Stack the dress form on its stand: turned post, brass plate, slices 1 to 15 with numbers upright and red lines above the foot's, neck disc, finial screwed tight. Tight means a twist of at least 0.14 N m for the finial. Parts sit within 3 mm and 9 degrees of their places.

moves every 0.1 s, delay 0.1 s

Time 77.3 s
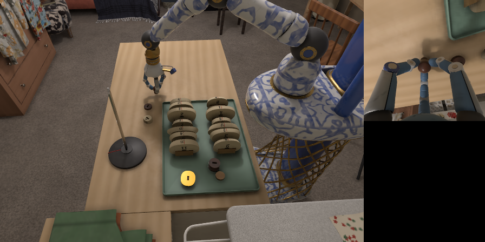C549 R468692470500600500429500430022t500481646i517509646m483510646e529578454

R500506500
R500507500
R500506500
R500503500
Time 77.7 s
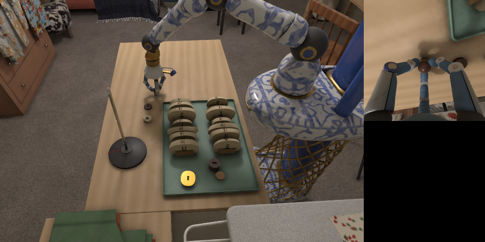C549 R468695470500600500429500430022t500481646i517509646m483510646e528580454

hold
hold
Rt500504498i495497498m504497498
R500500500t500501500i499500500m501500500
Rt500499500i501500500m499500500
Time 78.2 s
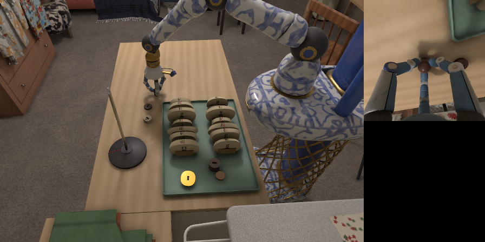C549 R468695470500600500429500430024t500480646i517510646m482510646e528580454

Rt500498500i501501500m499501500
Rt500498500i502501500m498501500
Rt500497500i502501500m498501500
Rt500491500i507504500m493504500
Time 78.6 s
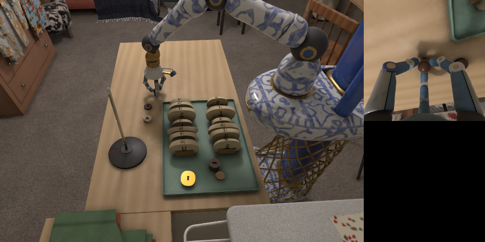C549 R468695470500600500429500430028t500478646i519511646m480511646e528580454

Ri507504500
Ri506504500
Rm497502500
hold
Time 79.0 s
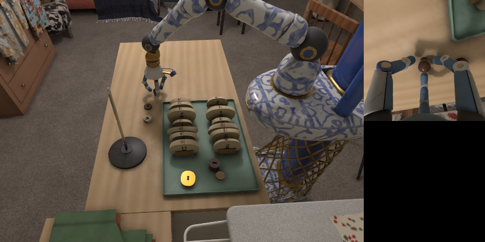C549 R468695470500600500429500430045t500470646i526515646m473515646e528580454

hold
R500499500
R500497500
R500491500
R501483500
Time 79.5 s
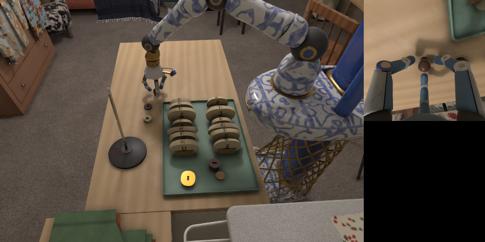C549 R468693470500600500429500430045t500470646i526515646m473515646e529579454

R500476500
R500473500
R500475500
R500480500
